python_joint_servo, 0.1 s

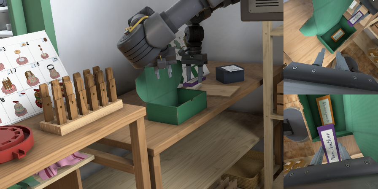R joints 71 23 -102 78 -63 -9 51, 534 -174 852, 0 10 -99, 100 4 0, 46. L joints 46 37 -57 114 -69 -32 89, 486 124 955, 29 -46 -84, -81 -59 5, 36. Torso joints 863. Base. Camera -420 1337 1331, 62 -73 -28, -78 -62 -10
right.servo_j([1.246, 0.398, -1.773, 1.356, -1.102, -0.158, 0.890])
right.gripper.move(0.046)
left.servo_j([0.804, 0.640, -1.002, 1.983, -1.205, -0.551, 1.545])
left.gripper.move(0.036)
torso.move(0.863)
base.move(0.000, 0.000, 0.000)

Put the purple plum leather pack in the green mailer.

right.servo_j([1.235, 0.280, -1.754, 1.297, -1.129, -0.176, 0.955])
right.gripper.move(0.043)
